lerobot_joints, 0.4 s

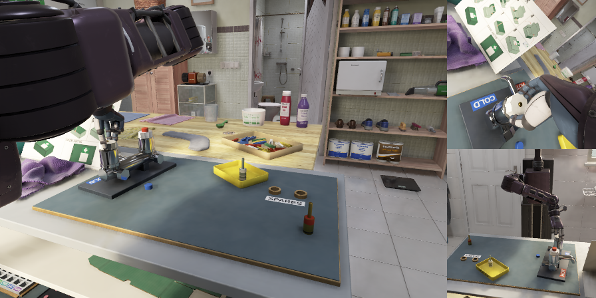R joints 101 3 -111 92 61 -61 86, 515 130 941, 1 1 -100, 96 27 1, 34, tips 12 15 104, 20 63 105, 5 61 104, -9 36 47, -18 35 42. Torso joints 639. Base. Camera -114 -383 1155, 92 26 -30, 27 -96 -1
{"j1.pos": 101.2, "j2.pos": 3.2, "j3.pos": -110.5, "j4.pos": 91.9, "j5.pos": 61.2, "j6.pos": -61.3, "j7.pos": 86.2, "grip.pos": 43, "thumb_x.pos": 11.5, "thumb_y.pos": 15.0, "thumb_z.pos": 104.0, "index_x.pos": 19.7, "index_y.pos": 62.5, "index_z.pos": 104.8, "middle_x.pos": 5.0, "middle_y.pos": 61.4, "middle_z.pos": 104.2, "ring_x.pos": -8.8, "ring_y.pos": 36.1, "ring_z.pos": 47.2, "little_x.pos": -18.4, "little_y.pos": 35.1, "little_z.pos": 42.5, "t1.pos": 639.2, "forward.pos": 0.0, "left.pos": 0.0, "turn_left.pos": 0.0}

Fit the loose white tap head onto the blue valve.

{"j1.pos": 100.0, "j2.pos": 4.1, "j3.pos": -112.8, "j4.pos": 91.6, "j5.pos": 60.4, "j6.pos": -54.9, "j7.pos": 80.2, "grip.pos": 24, "thumb_x.pos": 16.5, "thumb_y.pos": 54.9, "thumb_z.pos": 87.2, "index_x.pos": 17.9, "index_y.pos": 39.8, "index_z.pos": 98.0, "middle_x.pos": 4.4, "middle_y.pos": 42.6, "middle_z.pos": 97.4, "ring_x.pos": -9.0, "ring_y.pos": 36.4, "ring_z.pos": 47.1, "little_x.pos": -18.1, "little_y.pos": 35.2, "little_z.pos": 42.4, "t1.pos": 637.5, "forward.pos": 0.2, "left.pos": 0.1, "turn_left.pos": 0.0}
